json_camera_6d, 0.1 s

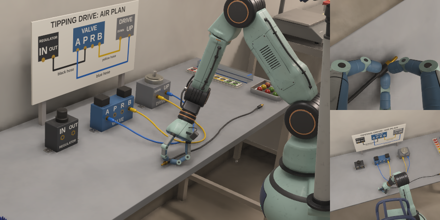R 7 174 1843, -41 91 -7, -91 -41 3, 13, tips 0 -15 132, 12 7 131, -12 8 132. Base. Camera 1769, 9 -91 -41
{"arm": {"position": [0.007, 0.174, 1.843], "rotation": [0.003, -0.075, -0.997, -0.913, -0.406, 0.028], "gripper": 0.013, "thumb": [0.000, -0.015, 0.132], "index": [0.012, 0.007, 0.131], "middle": [-0.012, 0.008, 0.132]}, "base": [0.000, 0.000, 0.000]}

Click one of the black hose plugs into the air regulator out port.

{"arm": {"position": [0.007, 0.174, 1.843], "rotation": [0.010, -0.087, -0.996, -0.909, -0.416, 0.028], "gripper": 0.000, "thumb": [0.000, -0.010, 0.129], "index": [0.007, 0.004, 0.129], "middle": [-0.006, 0.003, 0.127]}, "base": [0.000, 0.000, 0.000]}
